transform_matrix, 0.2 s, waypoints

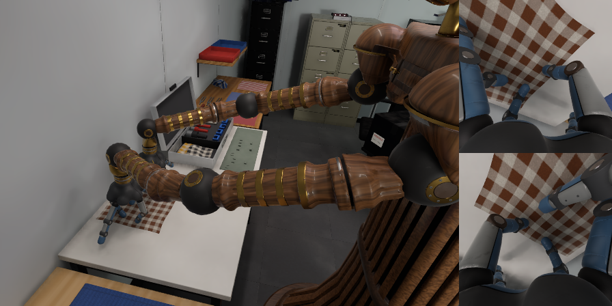R 849 -202 839, 0 0 -100, 98 -18 0, 46, tips 0 -33 179, 146 0 158, 0 33 179, -146 0 157. L 852 2 841, 0 0 -100, -98 19 0, 46, tips 0 33 179, 143 0 160, 0 -33 179, -146 0 157. Base. Camera 363 699 1640, 14 -84 -53, -98 -20 6
right matrix: 0.183 0.983 0.000 0.849 0.983 -0.183 -0.001 -0.202 -0.001 0.000 -1.000 0.839; gripper: 0.046; thumb: 0.000 -0.033 0.179; index: 0.146 0.000 0.158; middle: 0.000 0.033 0.179; ring: -0.146 0.000 0.157
left matrix: -0.188 -0.982 0.000 0.852 -0.982 0.188 0.001 0.002 -0.001 0.000 -1.000 0.841; gripper: 0.046; thumb: 0.000 0.033 0.179; index: 0.143 0.000 0.160; middle: 0.000 -0.033 0.179; ring: -0.146 0.000 0.157
base: 0.000 0.000 0.000

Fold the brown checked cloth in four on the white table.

right matrix: 0.179 0.984 -0.001 0.849 0.984 -0.179 0.003 -0.202 0.003 -0.002 -1.000 0.835; index: 0.145 0.000 0.157; middle: 0.000 0.032 0.179; ring: -0.146 0.000 0.158
left matrix: -0.189 -0.982 0.002 0.852 -0.982 0.189 0.003 0.002 -0.003 -0.001 -1.000 0.835; index: 0.147 0.000 0.157
